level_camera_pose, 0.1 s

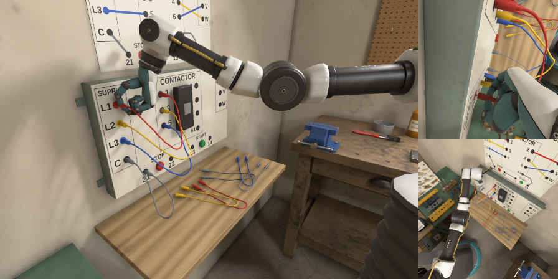R -248 168 597, -83 45 -32, 36 88 32, 1, tips 16 35 106, 18 57 108, 7 45 64, -10 42 57, -22 41 51. Base. Camera 549, -1 41 91, 100 2 0
R438542399417545468536588532001t500500500i500500500m500500500r500500500l500500500 B500500500

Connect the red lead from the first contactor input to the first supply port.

R438542399417545468535588532004t501497501i499505500m500498508r500499509l501498508
